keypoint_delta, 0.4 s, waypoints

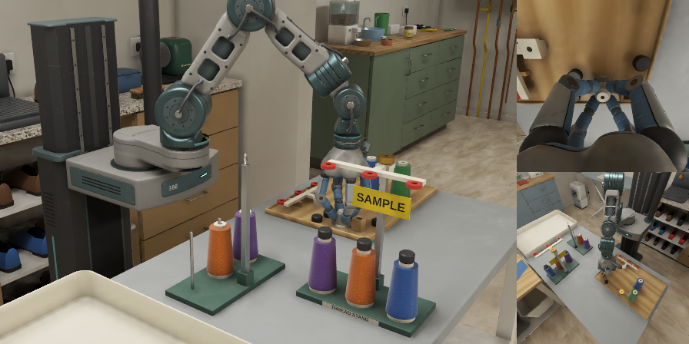R 200 549 1304, 0 100 0, 15 0 -99, 21, tips 0 -20 157, 20 0 157, 0 19 158, -20 0 157. Base. Camera 1398, 0 33 94, 100 -1 0

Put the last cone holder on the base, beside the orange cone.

R500488500502500485498500515t500514493i478500488m500476487r522500488 B500500500
